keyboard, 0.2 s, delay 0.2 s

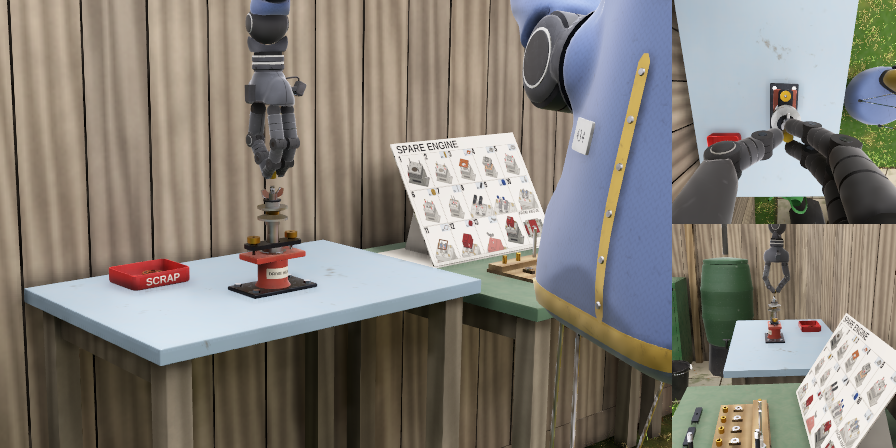R -121 284 2048, 2 100 -2, 62 -3 -79, 1, tips 0 -12 177, 15 11 178, -15 12 179. Base. Camera 1322, 0 19 98, 100 -1 0

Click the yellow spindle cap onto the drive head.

> d1 f1 s1 x1
